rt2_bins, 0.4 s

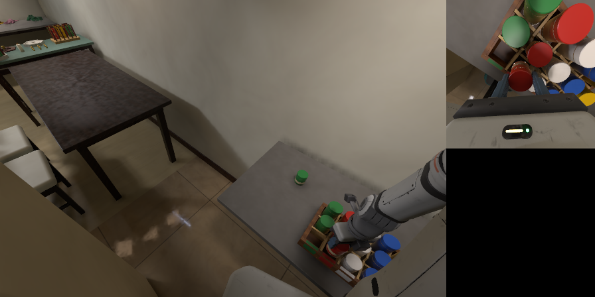R 360 -70 107, 0 0 -100, 46 -89 0, 47. Base. Camera -3 184 773, 64 30 -71, 42 -91 0

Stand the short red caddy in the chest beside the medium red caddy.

0 128 129 97 128 128 128 163 128 128 128
